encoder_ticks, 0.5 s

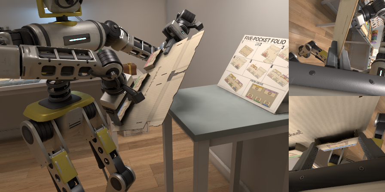R joints 94 42 -103 111 119 -58 50, 347 -44 910, -27 50 -82, 6 -84 -54, 86. L joints 31 54 -3 115 -64 91 24, 372 194 1056, 5 -84 -54, -42 -51 75, 1. Torso joints 372. Camera 817 -555 1191, -57 75 -33, 81 59 -6
3117,2524,872,3315,3404,1385,2616,86,2406,2657,2018,3359,1318,3080,2323,1,372

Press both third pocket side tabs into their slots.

3127,2535,878,3325,3408,1375,2620,104,2395,2656,2025,3356,1326,3073,2331,0,372
